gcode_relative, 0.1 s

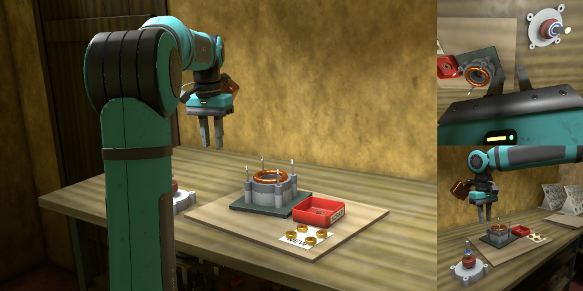R 670 269 175, 1 -1 -100, -2 100 -1, 28. Camera -375 -445 509, 80 54 -26, 54 -84 -7

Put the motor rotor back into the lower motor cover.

G91 G1 X-8.3 Y21.5 Z-0.3
